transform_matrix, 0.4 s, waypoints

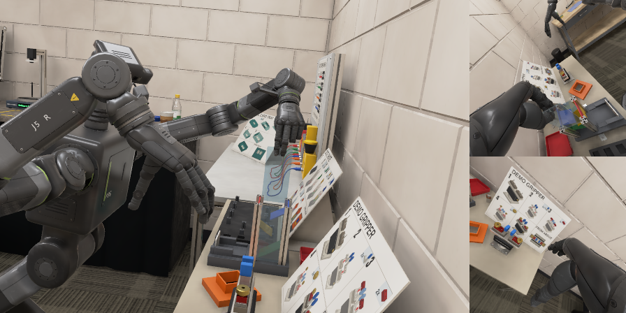R 361 -449 296, 0 0 -100, 100 0 0, 96, tips 15 -12 123, 21 106 124, 4 106 125, -13 107 122, -28 104 102. L 538 67 315, 0 -10 -99, -7 99 -10, 0, tips 15 -39 124, 24 -52 126, 6 -54 125, -10 -43 56, -22 -42 51. Base. Camera 511 -1090 524, -8 98 -20, 99 10 10
right matrix: 0.000 1.000 -0.002 0.361 1.000 0.000 0.002 -0.449 0.002 -0.002 -1.000 0.296; gripper: 0.096; thumb: 0.015 -0.012 0.123; index: 0.021 0.106 0.124; middle: 0.004 0.106 0.125; ring: -0.013 0.107 0.122; little: -0.028 0.104 0.102
left matrix: -0.997 -0.073 -0.002 0.538 -0.073 0.992 -0.101 0.067 0.009 -0.101 -0.995 0.315; gripper: 0.000; thumb: 0.015 -0.039 0.124; index: 0.024 -0.052 0.126; middle: 0.006 -0.054 0.125; ring: -0.010 -0.043 0.056; little: -0.022 -0.042 0.051
base: 0.000 0.000 0.000

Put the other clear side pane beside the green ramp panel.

right matrix: 0.000 1.000 -0.002 0.362 1.000 0.000 0.002 -0.449 0.002 -0.002 -1.000 0.296
left matrix: -0.997 -0.074 -0.002 0.538 -0.073 0.992 -0.102 0.067 0.009 -0.101 -0.995 0.229; thumb: 0.018 -0.050 0.121; index: 0.022 -0.045 0.123; middle: 0.006 -0.048 0.122
